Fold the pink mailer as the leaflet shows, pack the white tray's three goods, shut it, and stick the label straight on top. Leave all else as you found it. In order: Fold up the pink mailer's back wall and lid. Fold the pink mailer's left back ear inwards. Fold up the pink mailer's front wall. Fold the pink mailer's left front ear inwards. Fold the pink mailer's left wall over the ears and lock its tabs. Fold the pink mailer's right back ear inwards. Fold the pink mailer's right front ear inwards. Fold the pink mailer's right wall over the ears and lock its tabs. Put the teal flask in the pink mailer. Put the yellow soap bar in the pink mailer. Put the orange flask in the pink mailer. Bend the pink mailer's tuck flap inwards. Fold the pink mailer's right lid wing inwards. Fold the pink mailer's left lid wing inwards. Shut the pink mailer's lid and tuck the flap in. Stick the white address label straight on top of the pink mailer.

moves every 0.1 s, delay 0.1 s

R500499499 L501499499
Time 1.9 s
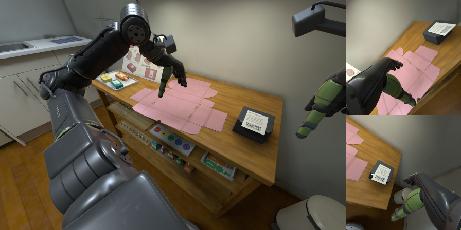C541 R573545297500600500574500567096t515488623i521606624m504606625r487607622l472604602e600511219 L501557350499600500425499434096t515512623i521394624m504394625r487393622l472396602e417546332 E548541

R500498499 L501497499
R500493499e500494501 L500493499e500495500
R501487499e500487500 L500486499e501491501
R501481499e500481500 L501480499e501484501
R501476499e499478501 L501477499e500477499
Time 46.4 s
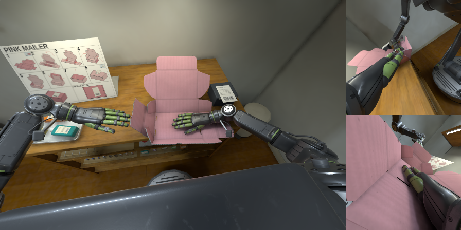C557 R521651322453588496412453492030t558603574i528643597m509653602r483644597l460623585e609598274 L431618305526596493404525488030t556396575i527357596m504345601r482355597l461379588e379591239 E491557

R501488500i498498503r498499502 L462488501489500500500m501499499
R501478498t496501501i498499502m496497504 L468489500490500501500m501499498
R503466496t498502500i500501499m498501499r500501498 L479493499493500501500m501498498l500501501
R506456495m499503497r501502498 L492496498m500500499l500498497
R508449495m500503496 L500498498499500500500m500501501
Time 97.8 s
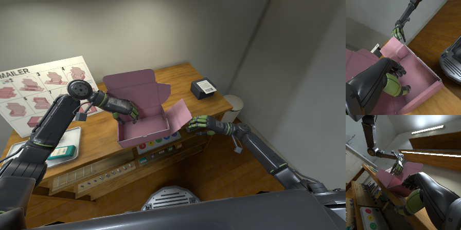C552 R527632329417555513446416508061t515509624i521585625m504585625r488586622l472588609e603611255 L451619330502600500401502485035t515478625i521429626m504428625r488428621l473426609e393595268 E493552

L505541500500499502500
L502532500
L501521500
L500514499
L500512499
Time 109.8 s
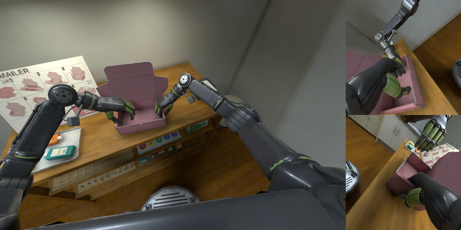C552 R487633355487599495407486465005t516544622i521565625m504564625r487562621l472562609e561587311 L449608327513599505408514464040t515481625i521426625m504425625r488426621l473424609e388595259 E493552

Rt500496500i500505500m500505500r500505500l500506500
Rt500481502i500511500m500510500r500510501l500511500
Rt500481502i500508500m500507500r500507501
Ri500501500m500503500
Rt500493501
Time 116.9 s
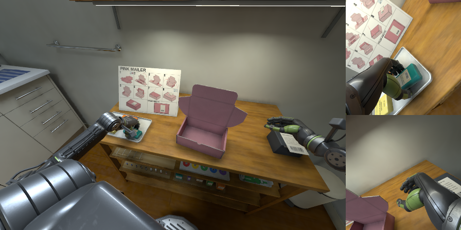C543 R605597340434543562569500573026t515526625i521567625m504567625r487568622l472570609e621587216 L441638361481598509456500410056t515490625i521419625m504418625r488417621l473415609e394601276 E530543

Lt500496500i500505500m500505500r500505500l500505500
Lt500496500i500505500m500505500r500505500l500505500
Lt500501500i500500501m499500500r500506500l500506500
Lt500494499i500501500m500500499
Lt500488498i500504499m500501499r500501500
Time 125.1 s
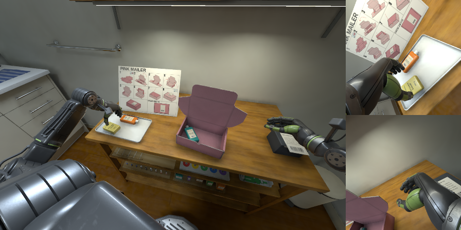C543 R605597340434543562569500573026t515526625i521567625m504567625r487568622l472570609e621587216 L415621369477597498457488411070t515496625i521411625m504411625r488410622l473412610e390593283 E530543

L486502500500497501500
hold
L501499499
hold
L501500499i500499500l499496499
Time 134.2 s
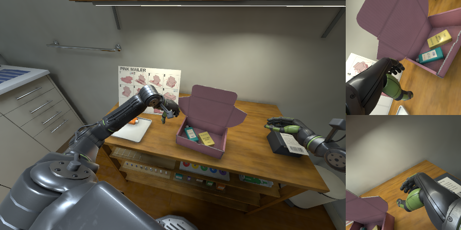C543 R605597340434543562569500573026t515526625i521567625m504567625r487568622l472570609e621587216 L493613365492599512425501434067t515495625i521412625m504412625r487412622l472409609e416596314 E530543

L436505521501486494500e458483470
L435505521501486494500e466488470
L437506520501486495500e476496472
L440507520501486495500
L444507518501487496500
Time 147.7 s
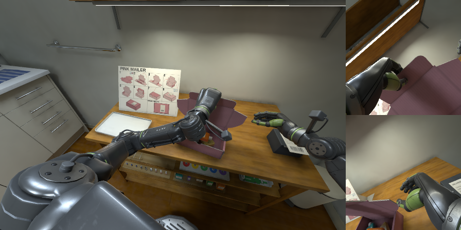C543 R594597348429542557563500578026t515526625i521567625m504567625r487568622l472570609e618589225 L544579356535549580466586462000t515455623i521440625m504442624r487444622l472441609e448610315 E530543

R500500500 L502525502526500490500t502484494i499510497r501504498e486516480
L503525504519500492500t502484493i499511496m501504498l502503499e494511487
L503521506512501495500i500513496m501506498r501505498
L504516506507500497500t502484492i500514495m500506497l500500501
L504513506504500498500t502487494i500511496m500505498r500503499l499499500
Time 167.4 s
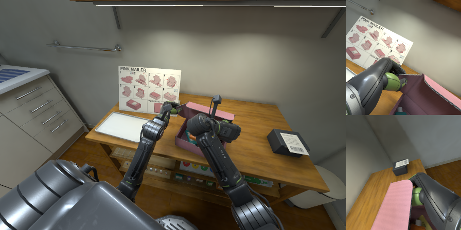C543 R564602343538557573586508450000t525543623i522555625m505556622r488554622l473555608e556608262 L509600367575540553552513416000t515454622i521443625m505440625r488435622l472444609e456633270 E530543

L507502492498489496500e520501486
R501500500 L508502491499491497500e517500486
L509502491500494497500e512500488
L510502491500496498500t502482492i499511496m500507497r500502499e506500491
L511502489500501498500t501494498i500504499m500502500r500499500e494501498
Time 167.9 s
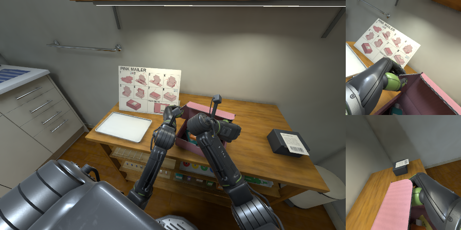C543 R564602343538557573586508450000t525543623i522555625m505556622r488554621l473555608e555608262 L510601364568536564565509425000t516454622i521443625m505441625r488438621l472444609e462633264 E530543

R500500499 L511502487500506499500t500501500i500499500m500498500r500497501l500499500e480501505
R499500498 L510502485499510499500t500503500i500498500m500496501r500495501l500496500e467500510
R499501497 L509503484499513499500t499505500i500497499m500494500r500494500l500494500e459498513
R498501496501500500500 L505504485501513500500t499519501i500490499m500490500r500490500l500487500e454495513
R498502495502500499500 L501505487503513500500t499517501i500491499m500494500r500494500
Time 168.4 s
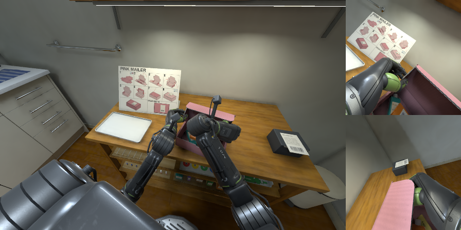C543 R563603342538557573586508449000t525544622i522556625m505556622r488554622l473555608e555609261 L515602356578534553554508416014t515462623i521432625m505434625r488430621l472436610e446632268 E530543

R497504493506499497500e508507492 L497508490506512499500i500493499r500500501l500492500
R496506491510498495500e516509489 L495510491509511498500t500505501r500503500
R495508490512498494500e518508489 L494511491509508497500i499500500m499501500
R496509491511498493500e518506490 L495510492506505496500i499501500
R497509492510497493500e518504491 L495509493503504495500i499502500
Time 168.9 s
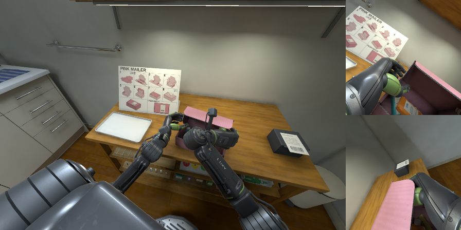C543 R562605339541542581588508452000t525544622i522556625m505556622r488554621l473555608e561612257 L513606352587526543540517410033t515475624i521425625m504429626r488430621l472429609e431629263 E530543

R497509492510497493500e517502492 L496509493502503496500i500503500m500502499
R498507494508498494500t498523488i498478490m500498500r500497499e514500495 L497507494501502497500
R499506496506498496500e510500497 L496505495i500503501m500503499
R500504498503498498500 L487502495500500499500i500503501
Ri500480491 L477497497500501501500t500507500i500496500m501495499r500493500l500492500
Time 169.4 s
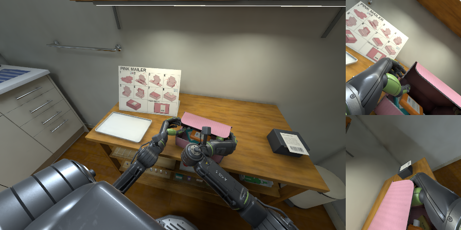C543 R560608336541524588590504457000t525544622i519556625m505555623r488553621l473555608e569613254 L509610349590519540537517409031t515475625i520428626m504432625r488430621l472429609e426627255 E530543

L469491512500504510500t500510500i501493500m501489500r500490500l500490500e453476525
Ri499479490r501497499 L468484528499508519500e440461556
Ri495476488 L477477534499511526500e443447575
Ri496477489 L488474531499513530500i500499500e456438579
Ri500480491r500498499 L497474524500513530500e474440569
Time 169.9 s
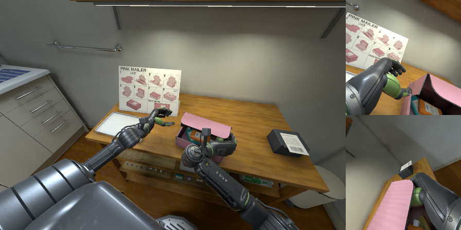C543 R560608336540524588590504457000t525544622i519556625m505555623r489552621l473555608e570613253 L497604359585546528518524405049t515485625i521421626m504421625r488420621l472419610e404612274 E530543

L504478516499511525500e487445556
R501500500 L507480511499509521500e494445547
L506481510499508520500e500451540
L505481509499508520500e509468533
L506482508499508521500e519484531
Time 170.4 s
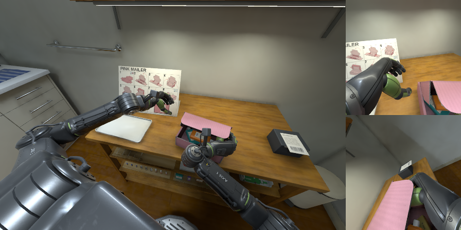C543 R560608336540524588590504458000t525544622i520556625m505555623r488552621l473555608e570613253 L498595366560579512488524404049t515485625i521421626m504421625r488420621l472419610e397583304 E530543

L509483504499508521500
L518484492499510524500
L529486478499512527500
L543488463499512528500
L555490452499512526500
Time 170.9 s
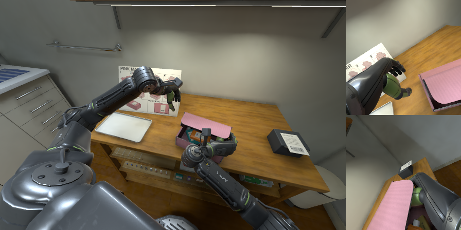C543 R560608336540524588590504457000t525544622i520556625m505555623r488552621l473555608e570613253 L506588361521598502462510408050t515485625i521421626m504421625r488420621l472419610e416580323 E530543

L557494455500508518500e574482529
L550499465500503508500e550474518
L538504476500500502500e531477510
L530507482e525486505
L519505489e516495502
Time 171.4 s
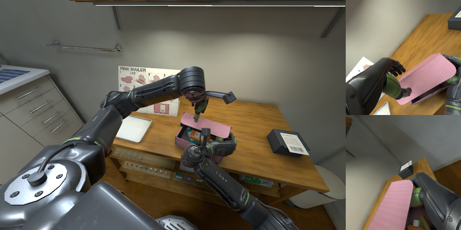C543 R560608336540524588590504458000t525544622i520556625m505555623r488552621l473555608e569613253 L532589341499600500452500412050t515485625i521421626m504421625r488420621l472419610e451570337 E530543

L508501495
hold
hold
L501503498
Rt499517492i500484493r500499500 L502507496500499500500
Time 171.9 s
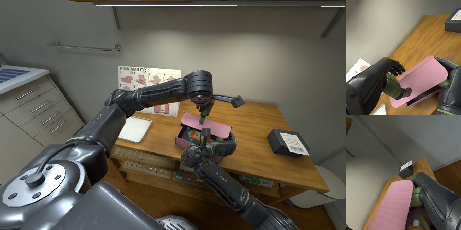C543 R560608336540524588590504458000t525544622i520556625m505555623r488552621l473555608e569613253 L534589340500600500452500412050t515485625i521421626m504421625r488420621l472419610e453569337 E530543

Rt500506498i500494498m500499500 L502510494
Rt500499500i499501500m500501500r500501500l500501500e503496503 L502512493500498500500
Rt499497500i499503500m500503500r500503500l500503500 L502511494
Rt499495500i499505500m500505500r500504500l500506500e503496504 L502508495500499500500
Rt494490501i500506499m500509501r500509500l499508501 L502507496m499500500
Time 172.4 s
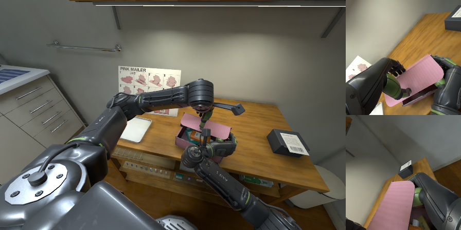C543 R560609335540524588591504458004t525541622i520560626m505559623r488556622l473558608e571612254 L535595338501600500454501411051t513486624i521420626m504420625r488420621l472419610e454572336 E530543

R500497499t491486502i501506500m500509502r500512500l499508501 L501506497t503500500i500501500
R498497494500501501500t490486501i501504500m499505502r500511499l499506501e496504497 L501506498
R496498488t491489500m499500501r499507499e492510491 Lt504500500i500502500m500501501
R493498481t494493500r499500500l500502500e488516484 L500505498t505498500
R491499474m500499500r500497501e487519479 L500504498t504495500i500502500r500505500l500505500
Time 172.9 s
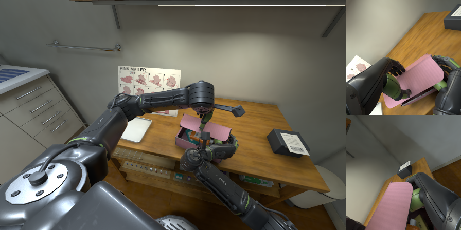C543 R559609332541523588590504457027t512524624i521566625m504566625r488570621l472567610e570614251 L535596337500600500454500411053t513489624i521421626m504420626r488420621l472419610e454573336 E530543

R489501468t500499501e485521473 L501503499t502491499i500504499m500501499
R491502465500500500500t503502500i500501500m500502500r500500501l500502500e485521469 L501502500
R503500467t504504500r500501500e493519466 L500502499t500495500i500503500m500502500r500503500l500502500
R520497471500500500500i500501500e502517464 L500502499t500498500r500503500l500502500
R533495473e506515459 L500505499504500499500t499500500i500501500
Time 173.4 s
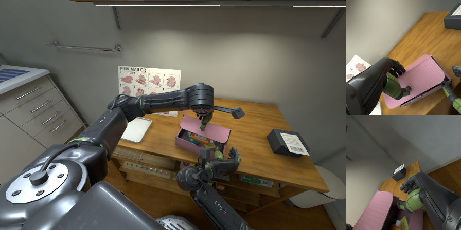C543 R559609315540524588590505458027t514525624i521567625m504567625r488568622l473569609e564627233 L535597338501600500454500411043t516481624i521424625m504422625r488426621l472424610e454574336 E530543

R540494475499499498500e506513455 L500508498507500497500t499501500
R537495479497497493500e512507459 L499512497510500495500i500499500
R531497484494495487500e524501466 L498515497512500495500t500501501m500499500
R527498489490491481500e529497467 L498516498512500494500
R526498491486489475500e537491466 L499517498511500494500r500499500
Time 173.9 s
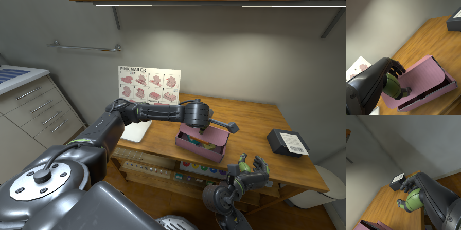C543 R577608305537526589593484466026t514526624i521567625m504567625r488568622l473570609e573629212 L535603338509598518455520413046t515484624i521423625m504422625r488427621l472425610e449579335 E530543

R524498492484487471500e548482468 L499517497511500495500
R524498493483485469500e555473469 L498517497511500495500t500502500i500498500m500499500r500493500l500493500
R525499494483485469500e555467470 L498518497511500495500
R525498495483486469500e551461472 L497518497511500495500
R527498495485487472500e545457473 L497518497509500496500
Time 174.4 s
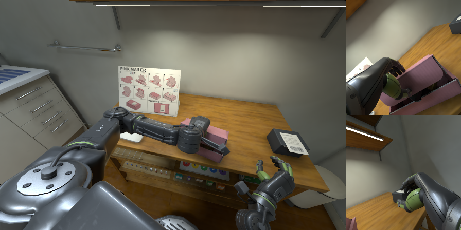C543 R588608302531534589576435498026t514526624i521567625m504567625r488568622l473570609e595619199 L535611337518592534458539418051t515487625i521421625m504421625r488421621l472419610e446584333 E530543

R530498495486488476500e539455474 L497517497506500497500
R536502495488490480500e532455475 L496513497500500500500t500498500
R544505495489491481500e526455477 L494508498493500503500t500497500i500500501
R551511498490491481500e520459482 L494504500487499507500t500495500
R557516501490491481500e515466488 L495503501483499509500
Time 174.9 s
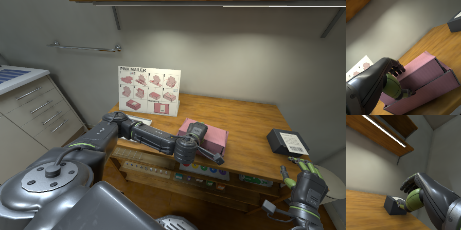C543 R608610300529542586540413529026t514526624i521567625m504567625r488568622l473570609e615595185 L533617335518592534458539418053t515487625i521420626m504419626r488420621l472418610e443588330 E530543

R557520505491492483500e510478497 L496504500482500509500t500499500i500501500m501503500
R551520508492493485500 L496505498483500508500
R538517514494496490500 L496507496484500508500i500501499m500504499
R526513519497498494500 L497510495486500507500
R517508521 L498510497491500504500
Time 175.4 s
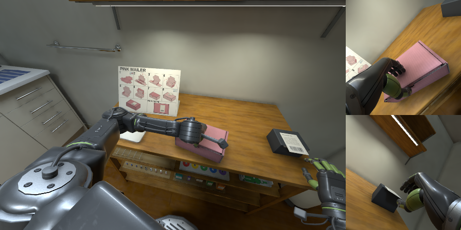C543 R634621305530546583512412545026t514526624i521567625m504567625r488568622l473570609e619586185 L531620333502600505454506411050t515485625i521420625m504421625r488420621l472418610e444585332 E530543

R512505521 L498508499
R505502513 Lm500499501
R500500504499500500500 L497504499t500494500i500506501m500505501r500506500l500505500
L495493499t500488500i500512501m500511501r500512500l500511500
L493481501t500488500m500512500r500512500l500511500
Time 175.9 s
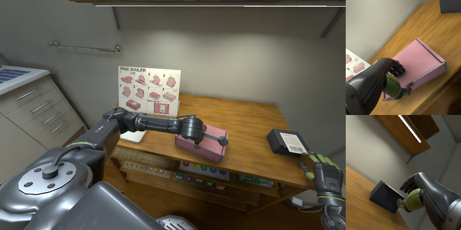C543 R639624312530547583511412546026t514526624i521567625m504567625r488568622l473570609e619590192 L530621332500600500454500411039t515480625i521425626m504427626r488426621l472424610e445585332 E530543

L491476505500501500500t500488500i500513500m500511500r500511500l500511500e493485505
L488480508500504500500t500493498i500505499m500503499
L485486515500511500500t500497500i500505500m500504500
L484490522500519500500t500493498i500506499m500503499l500502500
L482492529500527500500t501483495i500511497m500506498
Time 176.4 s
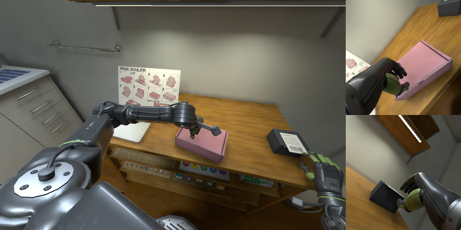C543 R639623312530547583511412546026t514526624i521567625m504567625r488568622l473570609e619590192 L524612339499600500440500420015t515468624i521438625m504438625r488437621l472435610e434577333 E530543

L482492533499533499500t500498499i500503499m500501499
R499499500 L483493533499535499500t499506502i500496501m500499501e467481492
L484493533500534499500t499510503e479483495
L484494533501534499500i500497501
L485496532501535499500
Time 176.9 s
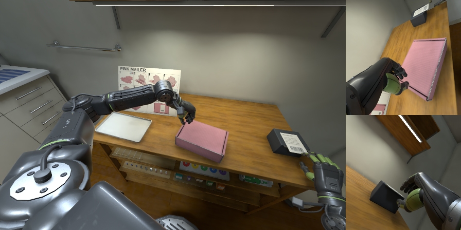C543 R639623312530547583511412546026t514526624i521567625m504567625r488568622l473570609e619590192 L517610355499600499407499464014t515467624i521438625m504438625r488437621l472436610e421570329 E530543

L487496529501532499500
L489497525501528500500
L492498516500520500500
L496499507500510500500
hold
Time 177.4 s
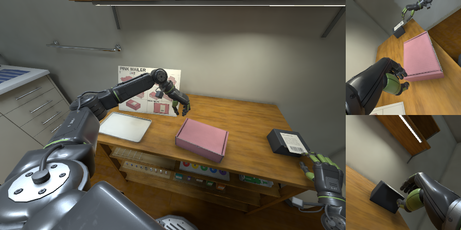C543 R639623312530547583511412546026t514526624i521567625m504567625r488568622l473570609e619590192 L511609368500600499401500512015t515468624i521438625m504438625r488437621l472436610e426569331 E530543

hold
hold
L499499499
R500499501
R500499505
R501499510
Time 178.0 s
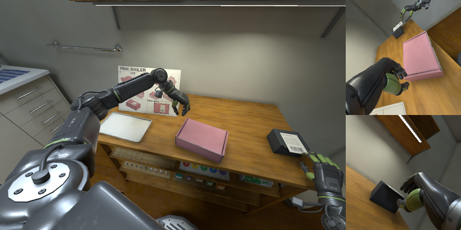C543 R639623312530547583511412546026t514526624i521567625m504567625r488568622l473570609e619591193 L511609368500600500401500512015t515468624i521438625m504438625r488437621l472436610e426569332 E530543

R502499516
R502498518t501505500i500495500m500495500r500495500l500495500
R501498517
R501499513t500505500i500495500m500495500r500494500l500495500
R501499507t500504500i500494500m500495500r500494500l500494500
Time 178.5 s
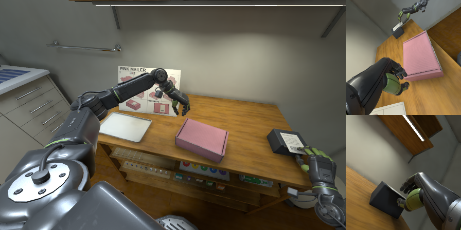C543 R640623320530547583511412546019t515529624i521563626m504563625r488564622l472566609e618593199 L511609368500600500401500512015t515468624i521438625m504438625r488437621l472436610e426569332 E530543

Rt500504500i500495500m500495500r500494500l500494500
Rt500504500i500494500m500495500r500494500l500494500
Rt500504500i500494500m500495500r500494500l500494500
Rt500504500i500494500m500495500r500494500l500494500
Rt500504500i500495500m500495500
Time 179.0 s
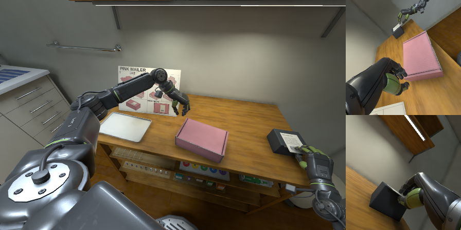C543 R640623322530547583511412546005t515535624i521555626m504556625r488555622l472557610e618594201 L511609368500600500401500512015t515468624i521438625m504438625r488437621l472436610e426569332 E530543

Rt500505500i500498499m500496500
Rt500504498i500496498m500499499r500495500l500495500
R499495498t501510496i499492497m500499498
R499490496t502515494i499489496m500497498
R498485493t502516494m500497498r501496498
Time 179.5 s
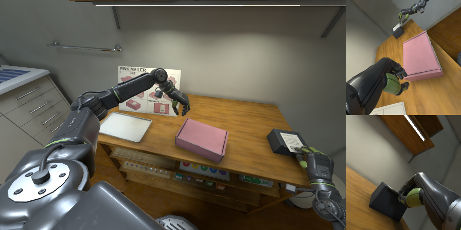C543 R640623322530547583511412546000t515538624i521552626m504552625r487549623l472550610e618594200 L511609368500600500401500512015t515468624i521438625m504438625r488437621l472436610e426569332 E530543

R497481490i499490496m501496498r501496497
R496477487t501513495
R496476485r500499499
R495473479i500489496
R493471472
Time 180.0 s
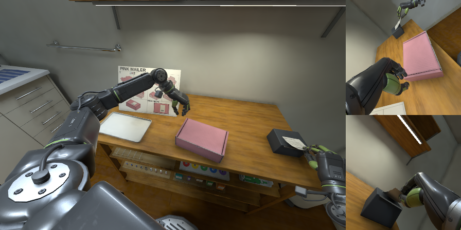C543 R639612315530547583511412546000t515541623i520551626m505552624r488545620l472549610e621586190 L511609368500600500401500512015t515468624i521438625m504438625r488437621l472436610e426569332 E530543

R490469460
R487470453
R483479464
R478491484501500500500
R465498503502502500500e501507506
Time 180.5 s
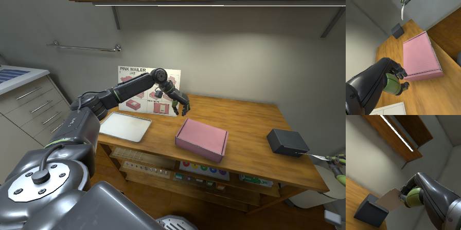C543 R632598297531547583511412546000t516541623i522551626m505552624r488545620l472549610e622570175 L511609368500600500401500512015t515468624i521438625m504438625r488437621l472436610e426570332 E530543

R450499515502503499500e500525518
R437499523502504499500e496543530
R431500526503505499500e490555541
R428500529503505498500e482561552
R431500531502505498500e473559558
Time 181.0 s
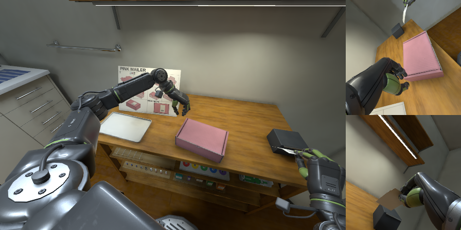C543 R606598305536543583513410541000t516541623i522551626m505552624r488545620l472549610e620587187 L511609368500600500401500512015t515468624i521438625m504438625r488437621l472436610e426569332 E530543

R437500530502504499500e467551557
R442501528502503499500e462543554
R445504529503504499500e458536552
R445505530503504499500e453529550
R446506531502504499500e450523547
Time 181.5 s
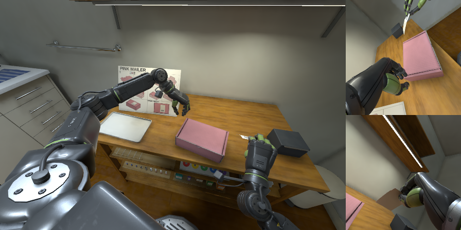C543 R571599323545538581514408536000t516541623i522551626m505552624r488545620l472549610e596616222 L511609368500600500401500512015t515468624i521438625m504438625r488437621l472436610e426569332 E530543

R447508531502503499500t502512496m500495498e449517544
R451509529502503499500e452510538
R457508526502503500500e456504532
R467506521502502500500e464500525
R476505515502501500500e474499518
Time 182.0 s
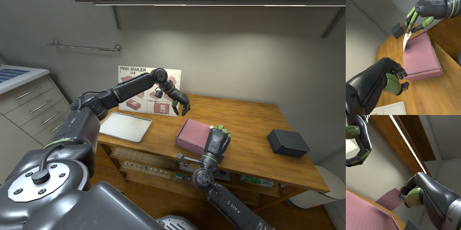C543 R547603338550535579515406532000t516540624i522551626m505551625r488545620l472549610e576621238 L511609368500600500401500512015t515468624i521438625m504438625r488437621l472436610e427569331 E530543

R487502508
R496500502500500500500
hold
hold
hold
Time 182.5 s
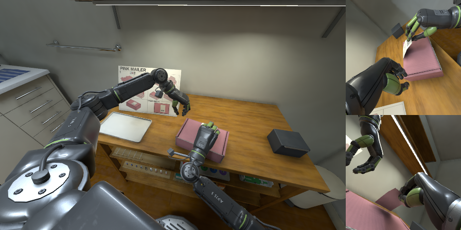C543 R540605342551534579515406530000t516540624i522551626m504551625r488545620l472549610e568620243 L511609368500600500401500512015t515468624i521438625m504438625r488437621l472436610e427569331 E530543

hold
R501499498
R502500497
Ri499491496m500495497
hold
hold
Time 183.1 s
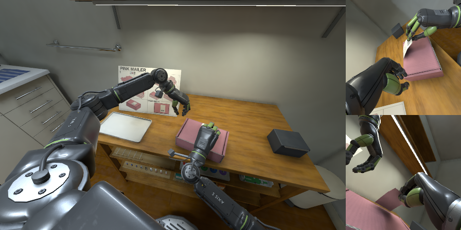C543 R541605342551534579515406531000t516540624i522551626m504551625r488545620l472549610e569621243 L511609368500600500401500512015t515468624i521438625m504438625r488437621l472436610e427569331 E530543

R500502499 L508499496
R500506498 L516499494
R500509496 L524500491
R499511495 L529501489
R497512492 L532502487
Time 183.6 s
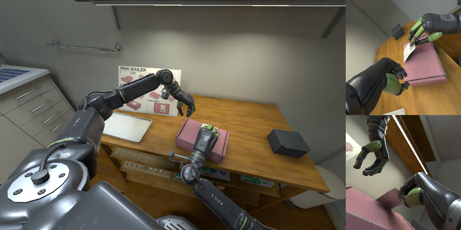C543 R540609341551534579515406530000t516540624i522551625m504551624r488545620l472549610e568621241 L520610365500600500401500512015t515468624i521438625m504438625r488437621l472436610e433571333 E530543

R495512489499501501500 L533502485e520501505
R495511488497501502500 L533503484e521500505
R495511489495500502500 L533505484
R496511490494500503500 L532509483501500499500
R497511491494500503500 L529514481
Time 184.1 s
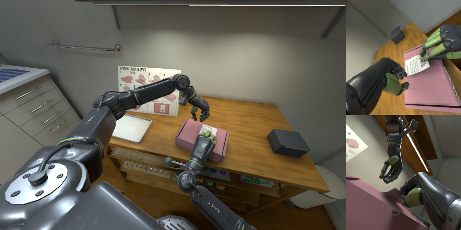C543 R538615336551539577518408535000t516540624i522551625m504551624r488545620l472549610e567624238 L536612358500600500401500512015t515468624i521438625m504438625r488437621l472436610e442571335 E530543

R497509494495500503500 L520516484
R498506496496500502500 L512516490
R499502497 L505513495
L501510498
L500506499
